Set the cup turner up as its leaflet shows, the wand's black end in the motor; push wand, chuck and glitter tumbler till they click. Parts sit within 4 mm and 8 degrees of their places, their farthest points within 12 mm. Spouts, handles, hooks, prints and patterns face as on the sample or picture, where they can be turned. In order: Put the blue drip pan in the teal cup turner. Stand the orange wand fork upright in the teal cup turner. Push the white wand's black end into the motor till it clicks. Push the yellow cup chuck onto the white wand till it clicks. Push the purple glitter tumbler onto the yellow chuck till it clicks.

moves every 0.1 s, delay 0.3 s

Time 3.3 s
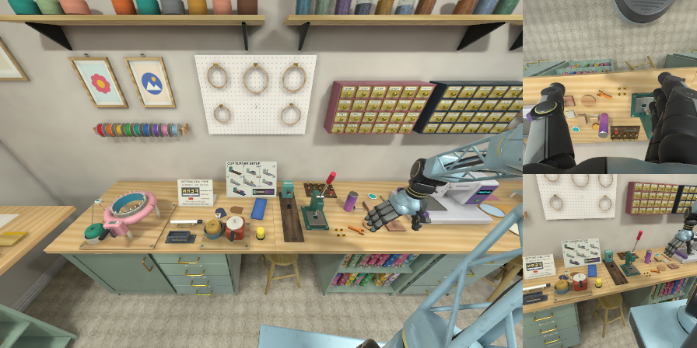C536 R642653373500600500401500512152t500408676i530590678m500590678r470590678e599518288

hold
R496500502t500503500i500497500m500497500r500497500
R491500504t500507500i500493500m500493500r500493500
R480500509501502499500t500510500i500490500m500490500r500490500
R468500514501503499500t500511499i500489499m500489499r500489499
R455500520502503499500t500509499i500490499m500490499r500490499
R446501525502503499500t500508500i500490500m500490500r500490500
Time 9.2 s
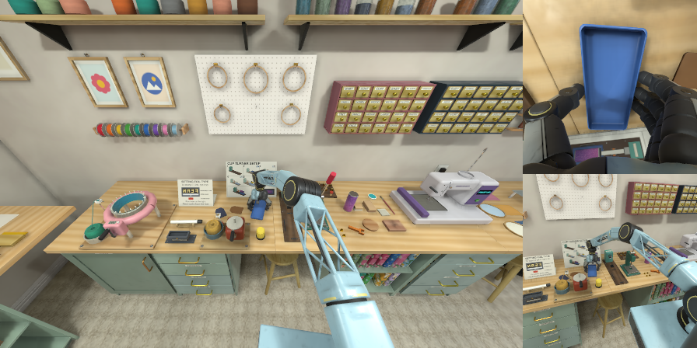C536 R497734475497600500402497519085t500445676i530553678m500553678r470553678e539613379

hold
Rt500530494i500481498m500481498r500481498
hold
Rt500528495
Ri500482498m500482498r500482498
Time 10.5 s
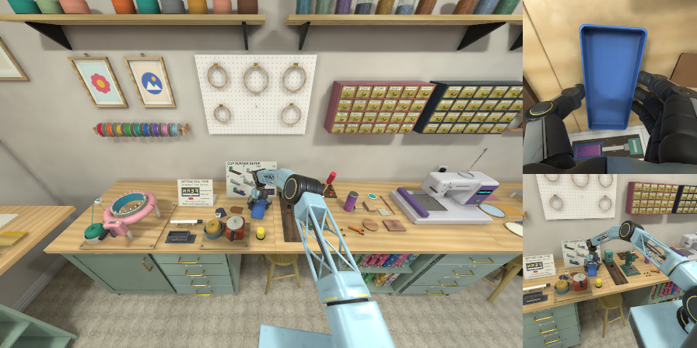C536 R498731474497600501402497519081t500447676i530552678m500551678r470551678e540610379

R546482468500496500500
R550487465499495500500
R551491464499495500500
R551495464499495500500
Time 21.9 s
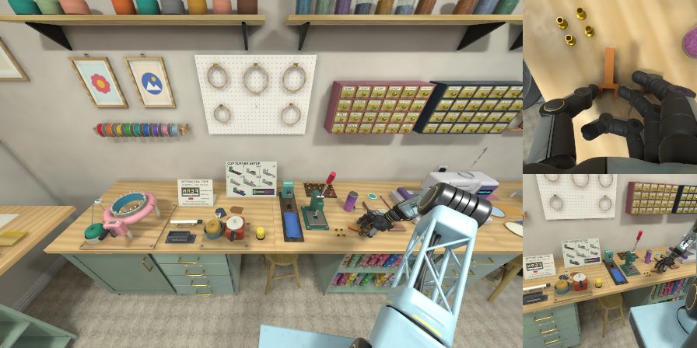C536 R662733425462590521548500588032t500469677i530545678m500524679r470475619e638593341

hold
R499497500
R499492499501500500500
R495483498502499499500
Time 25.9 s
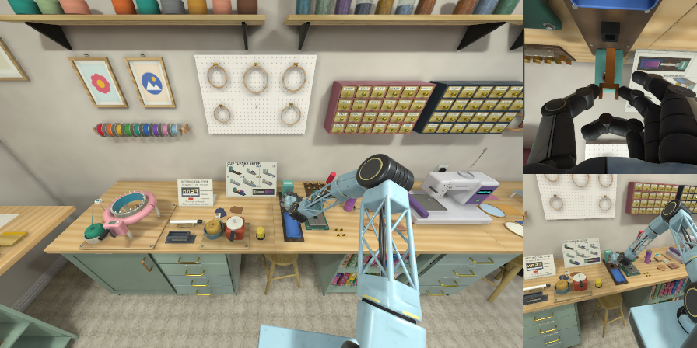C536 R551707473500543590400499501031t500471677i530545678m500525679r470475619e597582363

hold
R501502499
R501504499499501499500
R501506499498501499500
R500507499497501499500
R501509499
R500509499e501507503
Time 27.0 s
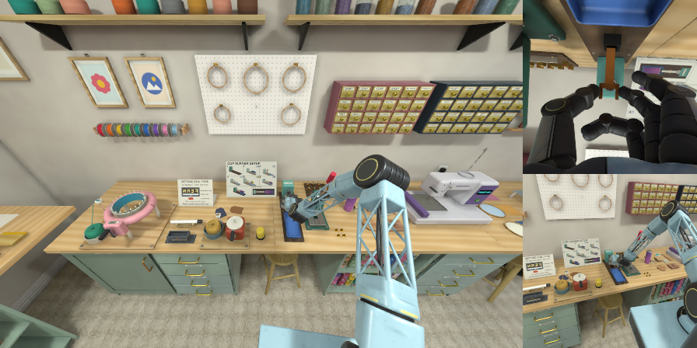C536 R551711472502546589400500502031t500471677i530545678m500525679r470475619e595583364

R500508500
R500505499
R500502499
R500501500
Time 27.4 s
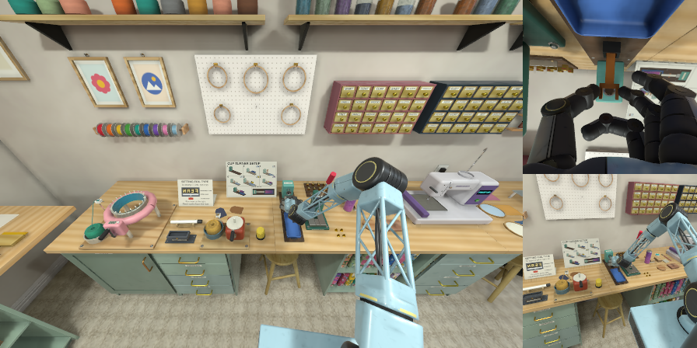C536 R551714472502546589400500502031t500471677i530545678m500525679r470475619e596587365

hold
hold
Rt500500499m500498499r500500501
Rt500491502i500511501m500507502r500506521
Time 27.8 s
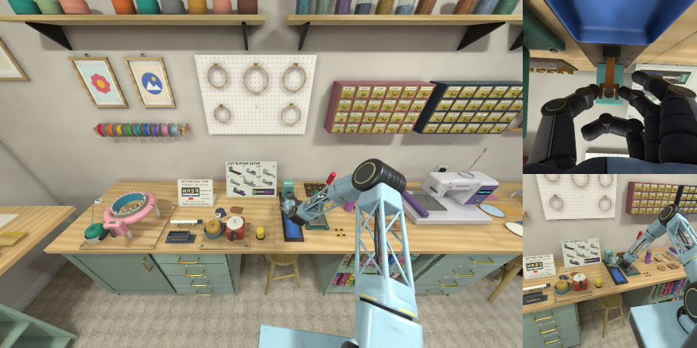C536 R551716472502546589400500502031t500471677i530545678m500525679r470475619e596588366

Rt500473506i500533501m500529506r500540554
Rt500452504i500565488m500551503r500606557
Rt500448498i500559485m500555497r500633524
Rt500461495i500541484m500540494r500608492
Ri500521486m500521494
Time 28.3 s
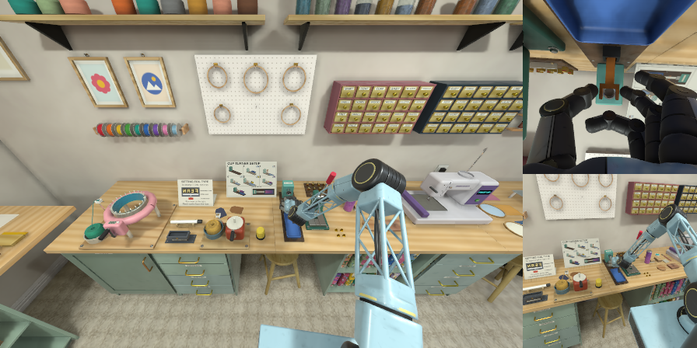C536 R551716472502546589400500502047t500463679i530556680m500533682r470481641e596588366

Rt500486495i500512490r500518489
Rt500492497i500505496r500513490
Rt500496498i500507494
Ri500505496
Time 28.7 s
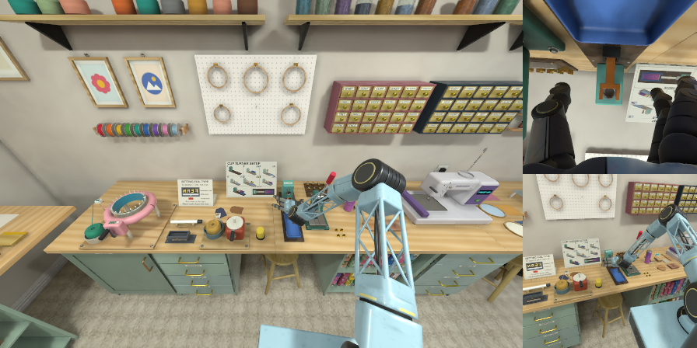C536 R551716472502546589400500502151t500414679i530618663m500588679r470611667e596588366

Ri500503497
hold
hold
R500496498t500503500i500501499m500496500
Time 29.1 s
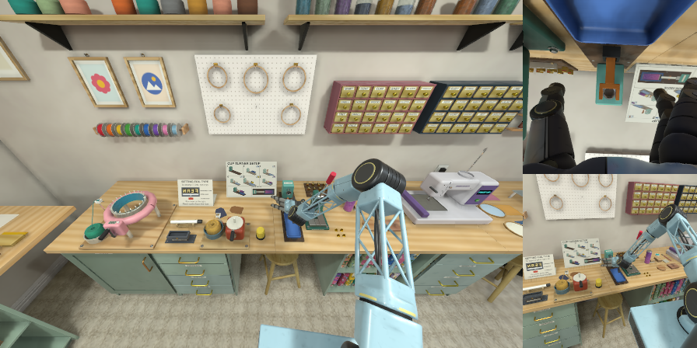C536 R551716472502546589400500502152t500408676i530623658m500591678r470623658e596588366

R500491496t500506500m500493500
R498483494499500502500t500509500m500490500
R496477494498501505500t500510500m500490500e505478489
R491474494495501510500t500510500m500490500e511476485
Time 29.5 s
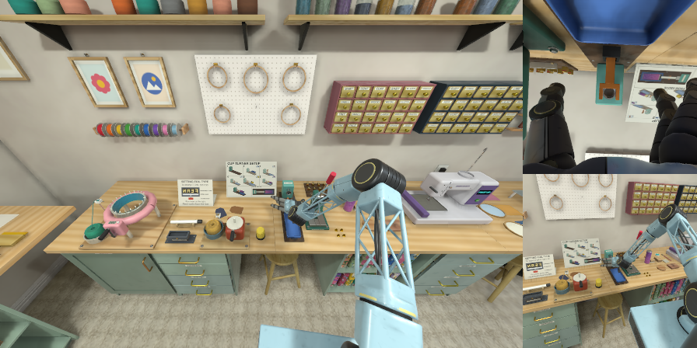C536 R551716472502546589400500502152t500408676i530624657m500590678r470624657e596587366

R486475495492501516500t500509500m500490500
R479477497489501523500t500507499m500489500
R474480500486502527500t500506499m500489500
R472483501484502529500t500506499m500488500e522496487
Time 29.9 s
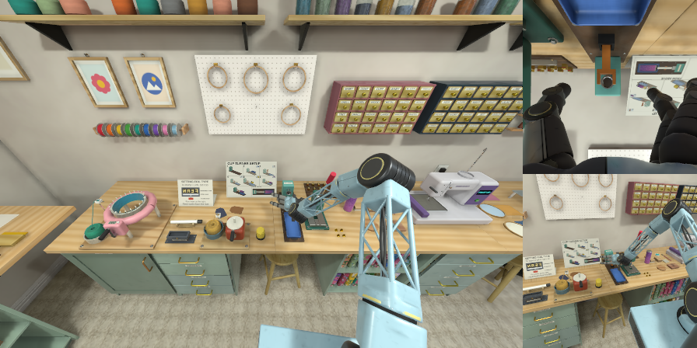C536 R549707469499549587400493503134t500420676i530624657m500577678r470624657e598580362

R471484502483503530500t500507500m500488500e519500490
R470485502481505530500t500508500m500488500e507497494
R467484503479506529500t500509500m500489500
R463485503477508527500t500509500m500489500
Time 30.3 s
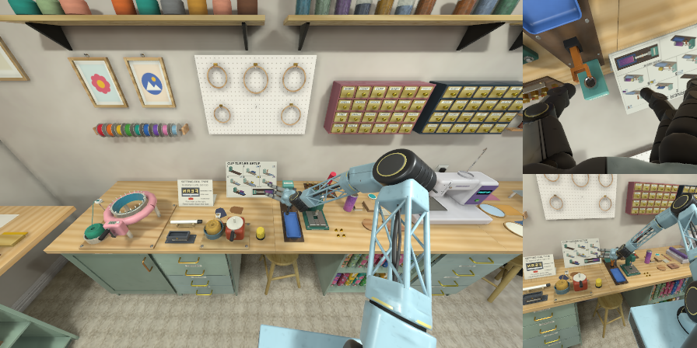C536 R538699469482560578409459511113t500428676i530624657m500564678r470624657e605574355

R463486503477510525500t500509500m500488500
R465487503478510520500t500509500m500488500
R469489502480510516500t500510500m500488500e442479506
R471489502481510513500t500510500m500489500e448485505
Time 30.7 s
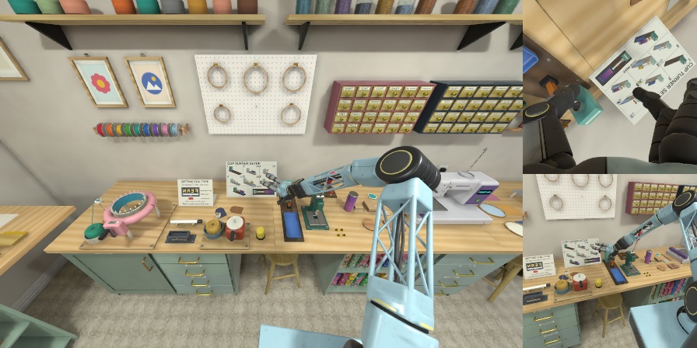C536 R525693469462569561434433535091t500436676i530624657m500550678r470624657e601569355

R472492502481511510500t500509500m500495500e450490505
R471492503481511508500t500510500m500496500e450493504
R468493502481512507500t500511500e451497504
R470494501481513505500t500512500e452499502
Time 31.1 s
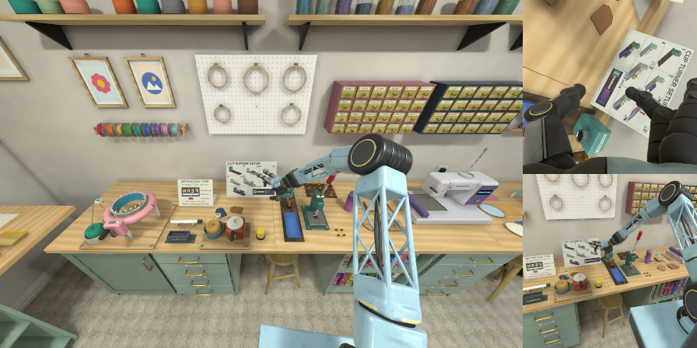C536 R511689470451574547460434563067t500446676i530624657m500537678r470624657e579561357

R470494501482514503500t500504500m500498500e450501501
R470495502483514501500t500508498i500497503m500485496r500497503e449503501
R469495502483515499500t500502500i500501500m500499500r500501500
R470497502484516497500t500505500m500502500
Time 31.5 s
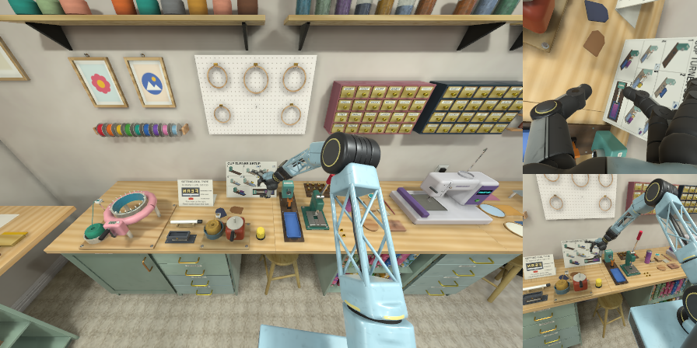C536 R498686470450580534479451585052t500458676i530624657m500533678r470624657e558560359

R470498501485516495500i500501499
R469498501486516493500m500504501
R468498502486518491500
R467499502487518490500
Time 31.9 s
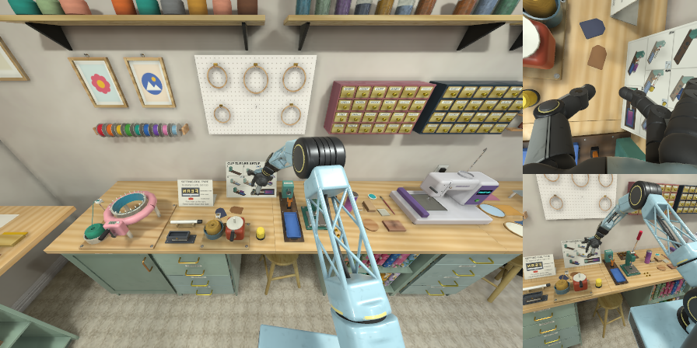C536 R486684471456587523499474596042t500463676i530624657m500528677r470624658e537562359

R468500502488518489500i500502498
R472500501490516490500
R480500501494512492500
R489500500497507495500
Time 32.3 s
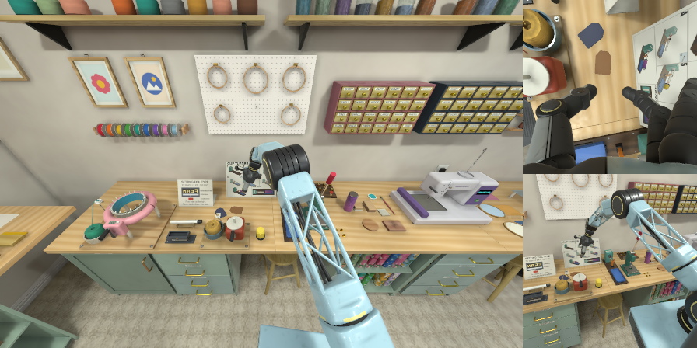C536 R473684471471595513521493597044t500465676i530623658m500532678r470624658e515571359

R496500500499503498500
hold
R500500500500500500500
R501499500
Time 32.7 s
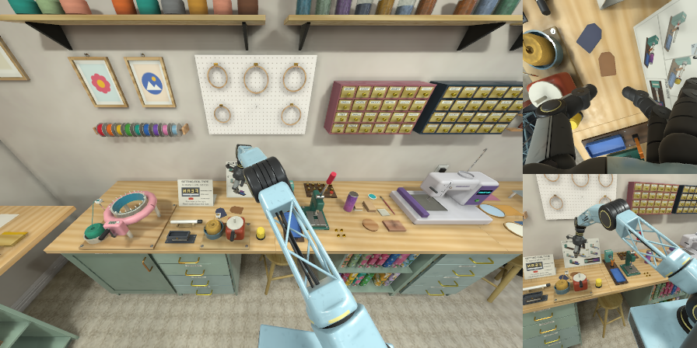C536 R464684471484598507538500592044t500465676i530623659m500532678r470624658e504581359

hold
hold
R500500500
R501500500
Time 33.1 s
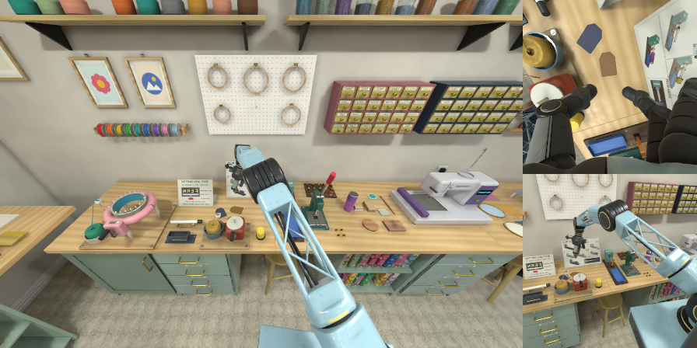C536 R464684471484599507539500592044t500465676i530623659m500532678r470624658e503582359

hold
hold
hold
B500500501
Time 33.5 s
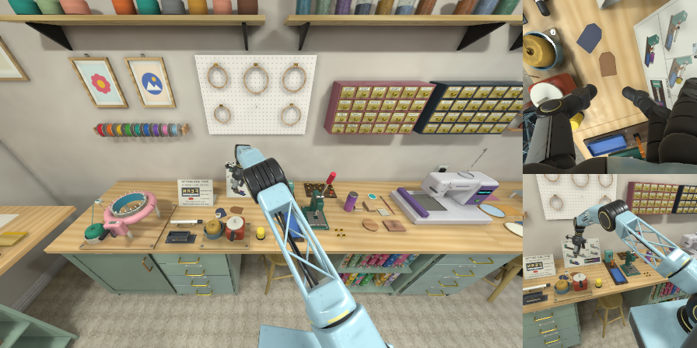C536 R464684471484599507539500592044t500465676i530623659m500532678r470624658e503582360

B503500509
B508500522
R498500500 B513500538
R497501500 B517501551
R497500499 B520501561
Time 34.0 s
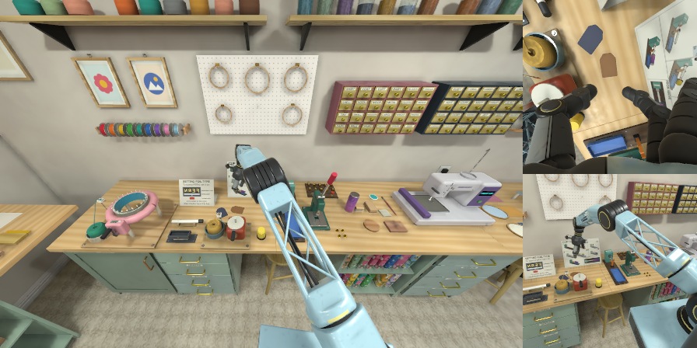C536 R464684472484598507539500592044t500465676i530623659m500532678r470624658e504582360

B522501567
B523502570
B523502570
R499499499 B521501564
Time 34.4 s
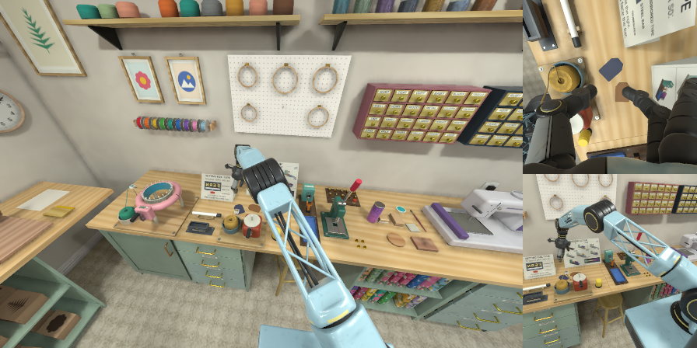C536 R463684471484598507539500592044t500465676i530623659m500532678r470624658e506582360

B518501555
B515501545
R501499500 B511501532
R502500501 B506500516
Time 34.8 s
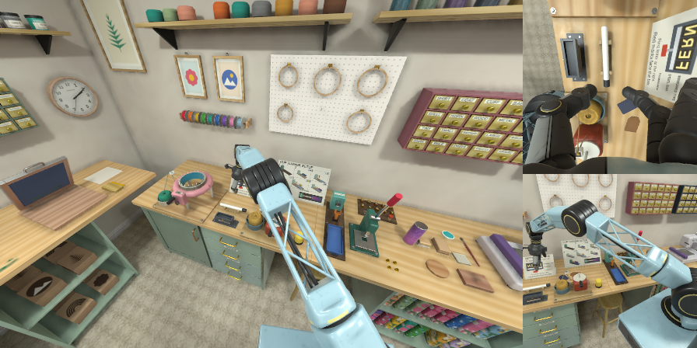C536 R463684471484599507539500592044t500465676i530623659m500532678r470624658e505582359

R505500501
R504499500
hold
hold
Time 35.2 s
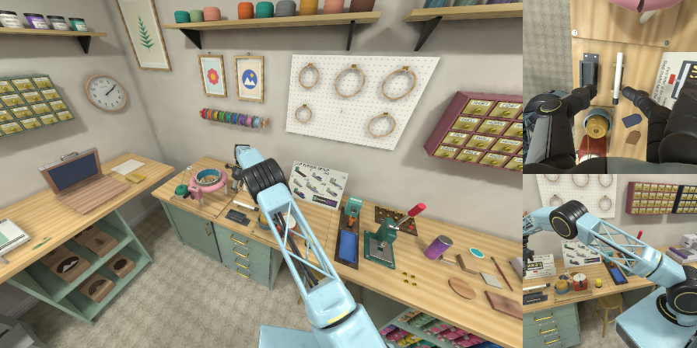C536 R464684471485599507539500592044t500465676i530623659m500532678r470624658e503582359

hold
hold
R501504501
R501510503
R502521506
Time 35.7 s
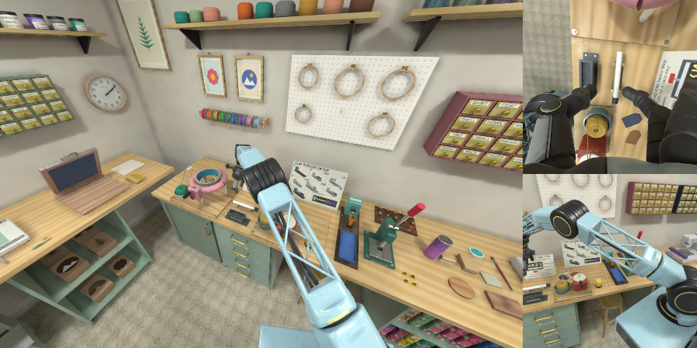C536 R464684471484598507539500592044t500465676i530623659m500532678r470624658e503582360

R503530509500501500500
R504541511
R503546512500501501500
R503547510
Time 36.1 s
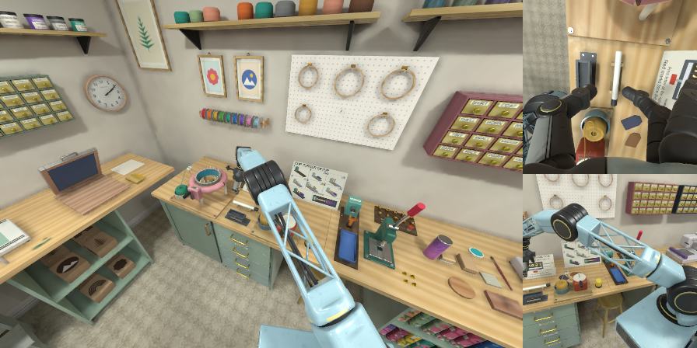C536 R465690473484599507539500592044t500465676i530623659m500532678r470624658e504586361

R504544508501501500500
R502537505501501500500
R501529503
R501518502
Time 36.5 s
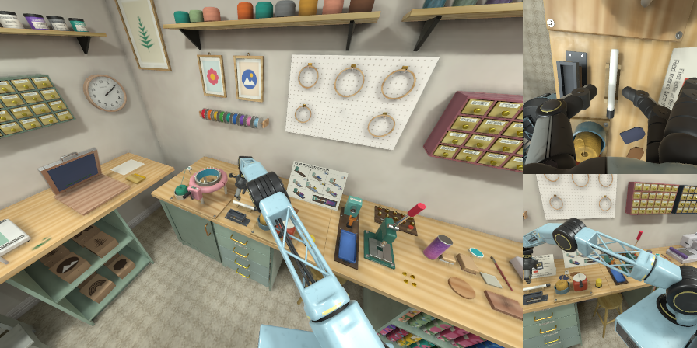C536 R466709478484599506540501592044t500465676i530623659m500532678r470624658e505601367

R501510501
R500503500
hold
hold
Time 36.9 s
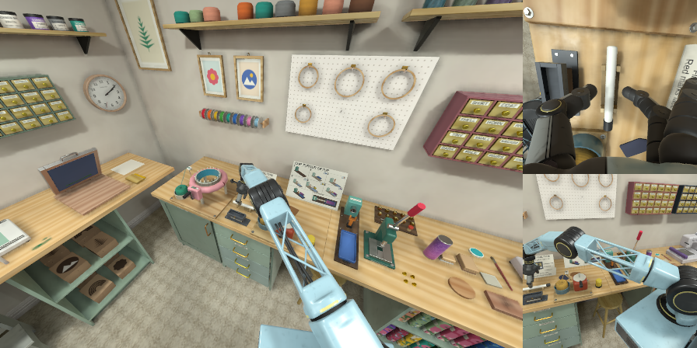C536 R467720479484598507541500591044t500465676i530623659m500532678r470624658e506610369

hold
R500500500
R499500500
hold
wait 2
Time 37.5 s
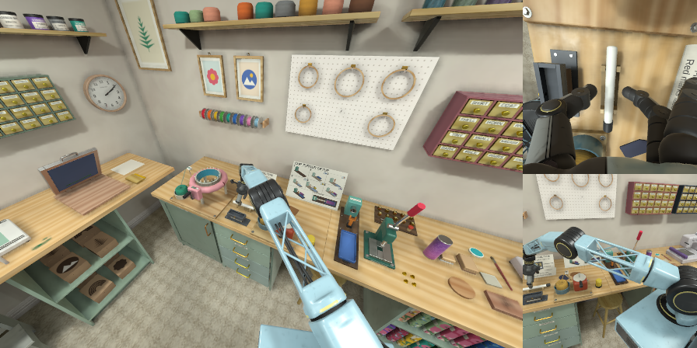C536 R467720479484598507541500591044t500465676i530623659m500532678r470624658e506611370

R501505500t500503500i500502498m500496500
R501512500t500505500m500495500
R501519500
R501522501t500507498i500501499m500490497r500499500
R500518501t500501500i500503497m500499500r500501499
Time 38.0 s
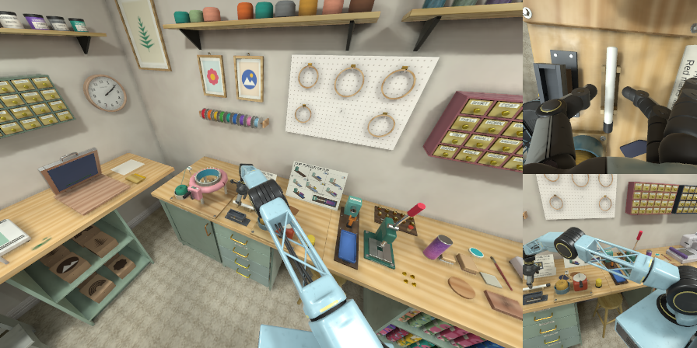C536 R466721479484598507541500591043t500466676i530623659m500532678r470624658e506611370

R500513500t500501500i500504496r500502498
R500505500t500499501r500503497
Rr500504496
hold
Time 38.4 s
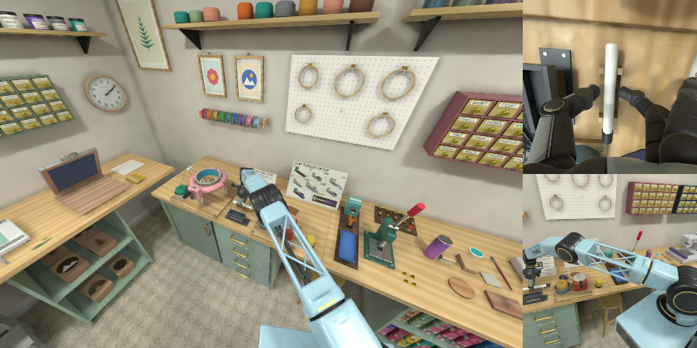C536 R467729479484598507541500591029t500471675i530621660m500524677r470621660e506618371

R500500500
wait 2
Rt500502500i500503497m500498500r500503497
Rt500505500m500495500
hold
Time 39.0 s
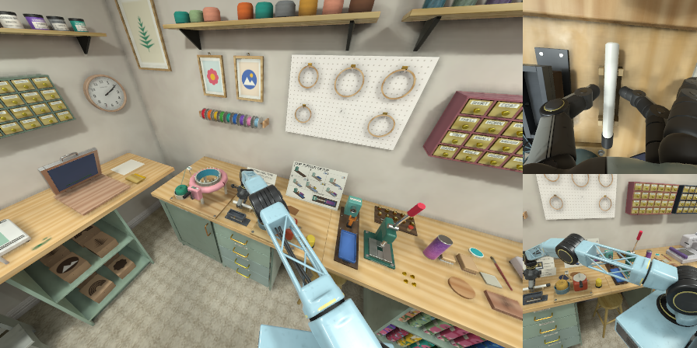C536 R467731479484598507541500591033t500470676i530622660m500527678r470621660e506619371

Rt500505500m500495500
Rt500505500m500495500
Rt500505500m500495500
Rt500505500m500495500
Rt500504498m500493497
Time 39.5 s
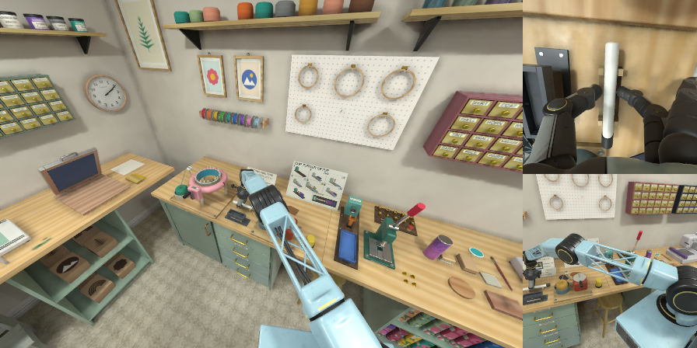C536 R467731479484598507541500591023t500475676i530621661m500522678r470620661e506619371

Rt500514494i500501499m500477489r500501499
Rt500523489i500497502m500463480r500497502
Rt500527487i500493505m500460477r500494505
Ri500493505r500493505
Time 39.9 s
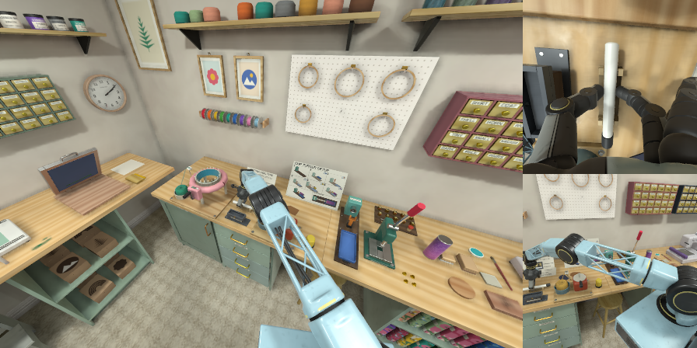C536 R467730479484598507541500591017t500478676i530621661m500519678r470620661e506619371

Ri500496503m500461478r500495503
Ri500499500r500496503
Ri500501499r500494504
Ri500501499r500493504
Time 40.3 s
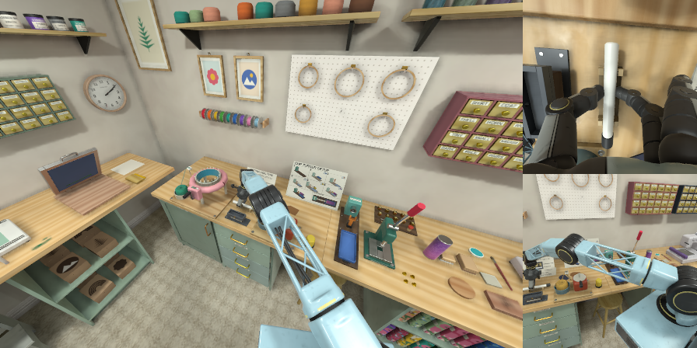C536 R467731479484598507541500591014t500480675i530608670m500518677r470612668e506619371

R501496499r500497502
R502490499r500498501
R506481498500499500500r500497501
R513474497500497500500r500498501
